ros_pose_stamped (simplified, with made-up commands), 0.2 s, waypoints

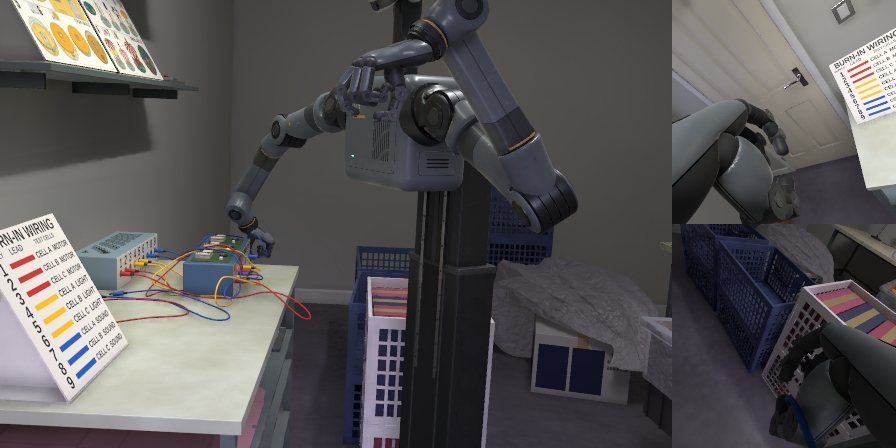R 88 -796 809, 5 -26 -97, -100 -4 -4, 4, tips 17 32 108, 25 61 109, 6 44 68, -13 42 61. L 392 440 1297, 20 -2 -98, -97 11 -20, 10, tips 18 -28 107, 26 -65 109, 6 -44 75, -13 -40 67. Base. Camera 923 1380 1307, -45 -88 -16, -89 45 4
right_pose: {position: {x: 0.0881, y: -0.7961, z: 0.8092}, orientation: {x: 0.713, y: -0.688, z: 0.109, w: 0.075}}
right_gripper: {position: 0.0043}
right_thumb: {thumb_x: 0.0168, thumb_y: 0.0320, thumb_z: 0.1076}
right_index: {index_x: 0.0253, index_y: 0.0612, index_z: 0.1087}
right_middle: {middle_x: 0.0056, middle_y: 0.0443, middle_z: 0.0684}
right_ring: {ring_x: -0.0134, ring_y: 0.0417, ring_z: 0.0608}
left_pose: {position: {x: 0.3921, y: 0.4398, z: 1.2972}, orientation: {x: -0.664, y: 0.741, z: -0.075, w: 0.067}}
left_gripper: {position: 0.0101}
left_thumb: {thumb_x: 0.0176, thumb_y: -0.0277, thumb_z: 0.1073}
left_index: {index_x: 0.0256, index_y: -0.0648, index_z: 0.1087}
left_middle: {middle_x: 0.0056, middle_y: -0.0439, middle_z: 0.0746}
left_ring: {ring_x: -0.0131, ring_y: -0.0397, ring_z: 0.0669}
base: {forward: 0.0000, left: 0.0000, turn_left: 0.000}

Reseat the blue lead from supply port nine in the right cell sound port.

right_gripper: {position: 0.0231}
right_thumb: {thumb_x: 0.0178, thumb_y: 0.0181, thumb_z: 0.1079}
right_index: {index_x: 0.0265, index_y: 0.0746, index_z: 0.1090}
right_middle: {middle_x: 0.0056, middle_y: 0.0434, middle_z: 0.0736}
right_ring: {ring_x: -0.0133, ring_y: 0.0400, ring_z: 0.0669}
left_gripper: {position: 0.0103}
left_thumb: {thumb_x: 0.0173, thumb_y: -0.0281, thumb_z: 0.1067}
left_index: {index_x: 0.0255, index_y: -0.0653, index_z: 0.1083}
left_middle: {middle_x: 0.0056, middle_y: -0.0439, middle_z: 0.0745}
left_ring: {ring_x: -0.0134, ring_y: -0.0405, ring_z: 0.0664}
